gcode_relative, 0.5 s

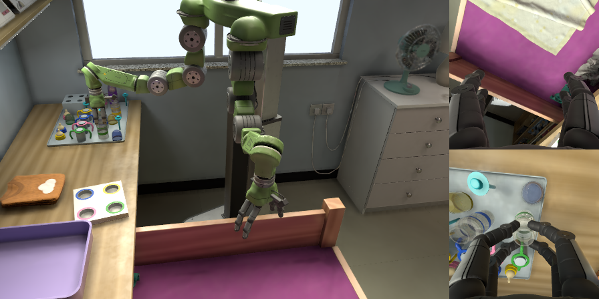R 468 -457 105, 0 0 -100, 26 97 0, 11, tips 19 -14 146, 18 14 145, -18 14 146, -18 -14 146. L 253 568 194, 0 0 -100, 99 13 0, 126, tips 18 74 147, 18 -74 147, -18 -74 147, -18 74 147. Base. Camera 789 1202 977, -45 -71 -54, -86 52 3

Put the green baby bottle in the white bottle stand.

T1 G91 G1 X0.4 Y-0.3 Z23.1 A0.0 B0.0 C0.0 S0.0
